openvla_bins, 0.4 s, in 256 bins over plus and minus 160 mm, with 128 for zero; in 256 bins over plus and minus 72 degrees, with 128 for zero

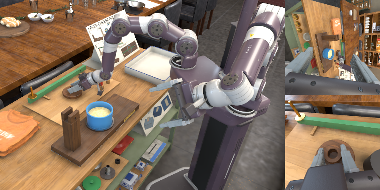R -379 -38 1534, -87 35 35, 10 -57 81, 41. L 51 34 810, -78 22 59, -28 -96 -1, 94. Base. Camera 947, 9 -81 -58

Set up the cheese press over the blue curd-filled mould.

151 112 86 129 123 125 84 128 128 128 128 128 128 255 128 128 128
